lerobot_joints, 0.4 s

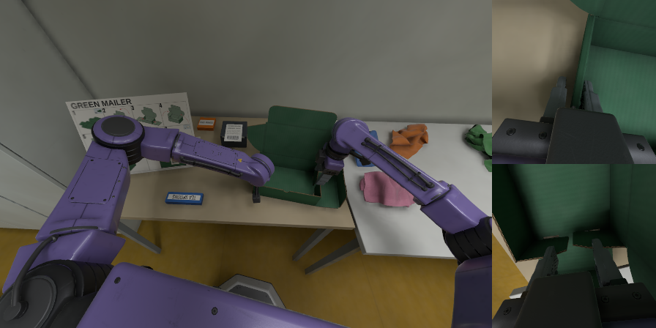R joints 75 39 105 89 -63 -113 -7, 548 -162 83, 0 5 -100, 100 5 1, 52. L joints 96 27 66 108 -102 -86 118, 531 74 43, 54 9 -83, 4 -100 -9, 24. Torso joints 709. Base. Head 13 52. Camera 119 18 619, 61 14 -78, 23 -97 0
{"right_j1.pos": 74.5, "right_j2.pos": 38.5, "right_j3.pos": 105.0, "right_j4.pos": 89.2, "right_j5.pos": -63.0, "right_j6.pos": -113.2, "right_j7.pos": -7.0, "right_grip.pos": 56, "left_j1.pos": 95.6, "left_j2.pos": 27.4, "left_j3.pos": 66.3, "left_j4.pos": 108.4, "left_j5.pos": -102.1, "left_j6.pos": -85.8, "left_j7.pos": 118.3, "left_grip.pos": 26, "t1.pos": 709.2, "forward.pos": 0.0, "left.pos": 0.0, "turn_left.pos": 0.0, "pan.pos": 13.3, "tilt.pos": 51.6}

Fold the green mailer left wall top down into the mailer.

{"right_j1.pos": 73.4, "right_j2.pos": 37.9, "right_j3.pos": 105.0, "right_j4.pos": 88.0, "right_j5.pos": -64.2, "right_j6.pos": -112.7, "right_j7.pos": -7.9, "right_grip.pos": 57, "left_j1.pos": 94.7, "left_j2.pos": 25.2, "left_j3.pos": 64.3, "left_j4.pos": 105.5, "left_j5.pos": -102.3, "left_j6.pos": -87.0, "left_j7.pos": 118.3, "left_grip.pos": 24, "t1.pos": 707.0, "forward.pos": 0.0, "left.pos": 0.0, "turn_left.pos": 0.0, "pan.pos": 13.3, "tilt.pos": 51.6}
